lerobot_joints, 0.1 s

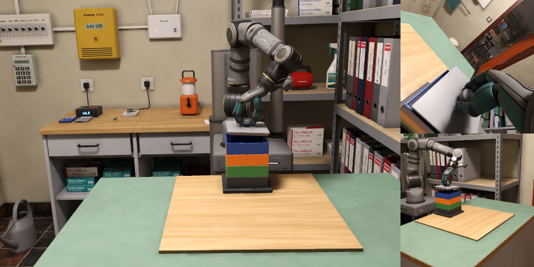R joints 24 4 46 107 -39 90 117, 397 5 201, -5 -6 -100, 3 -100 5, 18, tips 13 25 104, 18 55 105, 4 55 105. Torso joints 516. Base. Camera 1548 -87 467, -97 -4 -25, -4 100 -3
{"j1.pos": 24.3, "j2.pos": 4.5, "j3.pos": 46.1, "j4.pos": 106.6, "j5.pos": -39.3, "j6.pos": 89.8, "j7.pos": 116.9, "grip.pos": 22, "thumb_x.pos": 13.3, "thumb_y.pos": 24.5, "thumb_z.pos": 104.0, "index_x.pos": 17.8, "index_y.pos": 55.1, "index_z.pos": 104.7, "middle_x.pos": 3.7, "middle_y.pos": 55.2, "middle_z.pos": 105.0, "t1.pos": 515.9, "forward.pos": 0.0, "left.pos": 0.0, "turn_left.pos": 0.0}

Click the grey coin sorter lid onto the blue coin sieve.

{"j1.pos": 25.3, "j2.pos": 1.3, "j3.pos": 45.7, "j4.pos": 109.3, "j5.pos": -37.7, "j6.pos": 88.8, "j7.pos": 115.4, "grip.pos": 4, "thumb_x.pos": 14.2, "thumb_y.pos": 36.3, "thumb_z.pos": 100.7, "index_x.pos": 16.8, "index_y.pos": 46.9, "index_z.pos": 102.5, "middle_x.pos": 3.2, "middle_y.pos": 50.2, "middle_z.pos": 103.6, "t1.pos": 515.9, "forward.pos": 0.1, "left.pos": 0.0, "turn_left.pos": 0.0}
